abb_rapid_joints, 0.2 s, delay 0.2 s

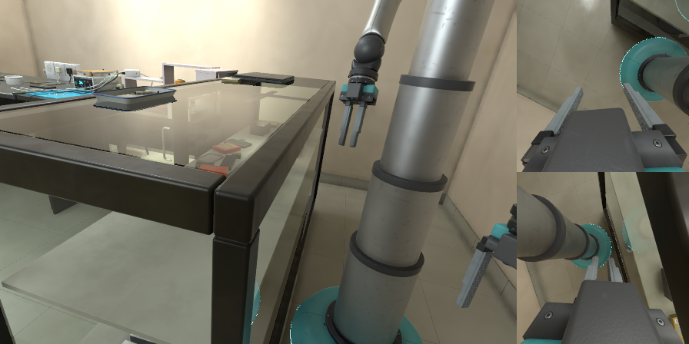R joints -53 25 -18 95 9 -17 0, 10 -168 863, 29 23 -93, 39 -91 -10, 17. L joints -15 8 -11 36 0 -12 1, 79 236 716, 16 5 -99, -20 -98 -8, 78. Torso joints 546. Camera 546 327 1048, -46 -80 -38, -88 47 8
T_ROB_R: MoveAbsJ [-53.0,24.6,-18.0,94.7,8.7,-16.8,0.0], vmax, fine, tool0;
T_ROB_R: g_MoveTo 17.1;
T_ROB_L: MoveAbsJ [-14.9,8.3,-10.9,36.4,0.1,-11.6,1.1], vmax, fine, tool0;
T_ROB_L: g_MoveTo 78.2;
Set_torso [546.2];

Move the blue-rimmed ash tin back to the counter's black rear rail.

T_ROB_R: MoveAbsJ [-54.9,44.1,-27.0,105.2,16.6,-4.6,0.6], vmax, fine, tool0;
T_ROB_L: MoveAbsJ [-15.0,8.3,-10.9,36.6,0.0,-11.7,1.2], vmax, fine, tool0;
